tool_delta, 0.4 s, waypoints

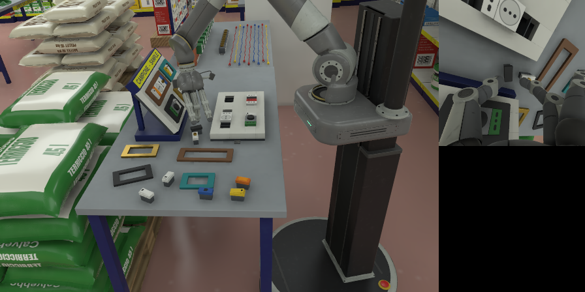R -141 690 1282, 7 97 -22, 29 -23 -93, 31, tips 0 -28 176, 30 122 159, 0 26 178, -30 125 157. Base. Camera 773, -4 55 84, 100 7 0

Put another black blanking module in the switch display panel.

R500498510501500498501t500500500i500503497m500500500r500500500 B500500500
